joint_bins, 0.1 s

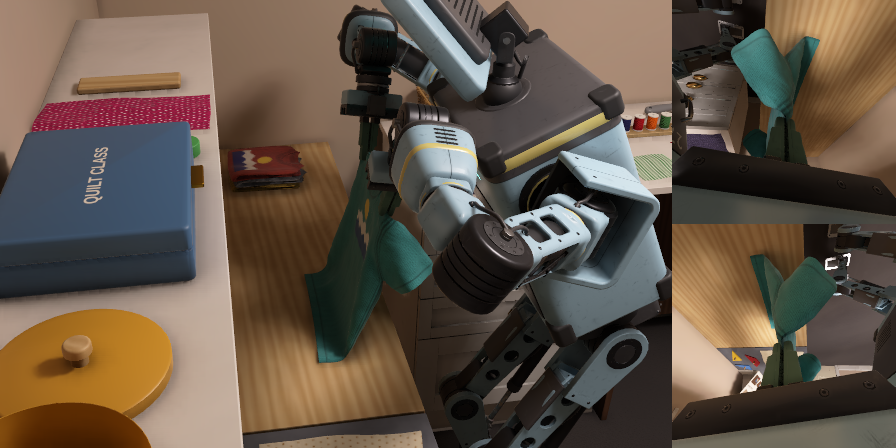R joints 136 56 -78 141 112 -75 -6, 321 -127 308, 16 40 -90, -98 -4 -19, 2. L joints 135 46 -78 138 108 -74 3, 326 82 306, 15 -41 -90, 98 -2 17, 2. Torso joints 419. Base. Camera 601 1244 990, -13 -85 -52, -99 16 -1

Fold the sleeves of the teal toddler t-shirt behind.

131 129 132 127 134 126 130 5 131 128 132 127 134 126 130 1 128 128 128 128
